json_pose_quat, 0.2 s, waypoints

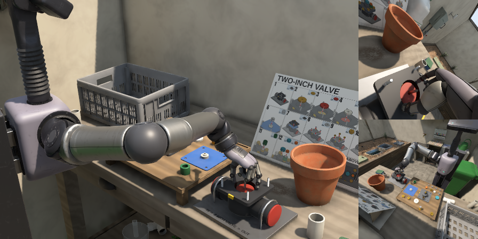R 481 -372 106, 0 0 -100, 46 -89 0, 38, tips 13 4 105, 13 74 106, 5 37 54, -8 35 49. Base. Camera -179 -1133 768, 47 78 -42, 85 -53 -4
{"arm": {"position": [0.481, -0.372, 0.106], "rotation": [0.002, 0.972, 0.237, -0.001], "gripper": 0.038, "thumb": [0.013, 0.004, 0.105], "index": [0.013, 0.074, 0.106], "middle": [0.005, 0.037, 0.054], "ring": [-0.008, 0.035, 0.049]}, "base": [0.000, 0.000, 0.000]}

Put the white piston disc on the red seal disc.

{"arm": {"position": [0.481, -0.372, 0.108], "gripper": 0.040, "index": [0.013, 0.074, 0.105], "middle": [0.005, 0.036, 0.060], "ring": [-0.008, 0.034, 0.054]}}
